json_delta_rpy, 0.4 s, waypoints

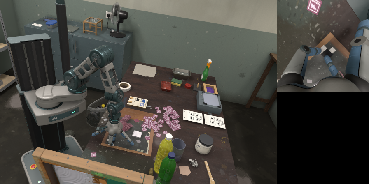R 397 243 19, 4 -4 -100, -65 76 -6, 19, tips 0 -20 157, 124 0 138, 0 18 157, -124 0 138. Camera 1109 -253 1006, -61 56 -57, 61 78 12

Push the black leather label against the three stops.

{"arm": {"position": {"x": -9.0, "y": -8.2, "z": -1.2}, "rotation": {"roll": -0.1, "pitch": 0.1, "yaw": 0.0}, "grip": 0.13, "thumb": {"thumb_x": 0.0, "thumb_y": 0.0, "thumb_z": -0.1}, "index": {"index_x": 0.5, "index_y": 0.0, "index_z": -0.1}, "middle": {"middle_x": 0.0, "middle_y": 2.8, "middle_z": 1.9}, "ring": {"ring_x": -0.3, "ring_y": 0.0, "ring_z": -0.3}}}
